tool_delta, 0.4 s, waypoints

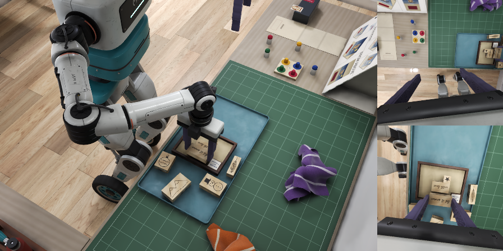R 33 984 645, 0 100 0, 85 0 -52, 70. L 171 746 1015, 0 100 0, -35 0 -94, 128. Camera 1865, 0 80 60, 100 0 0

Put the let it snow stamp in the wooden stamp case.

R505500515500500500487 L500501500500500500500
